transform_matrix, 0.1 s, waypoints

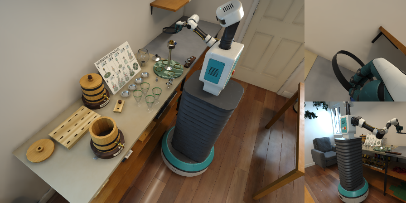R 553 -506 1085, 29 -5 -96, 94 -19 29, 0, tips 16 43 122, 24 53 125, 6 53 126, -10 42 56, -22 42 51. Base. Camera -161 984 1857, 37 -57 -74, -82 -57 3
matrix: 0.195 0.938 0.287 0.553 0.981 -0.188 -0.051 -0.506 0.006 0.291 -0.957 1.085; gripper: 0.000; thumb: 0.016 0.043 0.122; index: 0.024 0.053 0.125; middle: 0.006 0.053 0.126; ring: -0.010 0.042 0.056; little: -0.022 0.042 0.051
base: 0.000 0.000 0.000

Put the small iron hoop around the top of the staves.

matrix: 0.194 0.937 0.289 0.553 0.981 -0.188 -0.051 -0.503 0.007 0.293 -0.956 1.117; thumb: 0.023 0.086 0.091; index: 0.017 0.028 0.111; middle: 0.003 0.026 0.107; ring: -0.010 0.041 0.057; little: -0.021 0.042 0.051
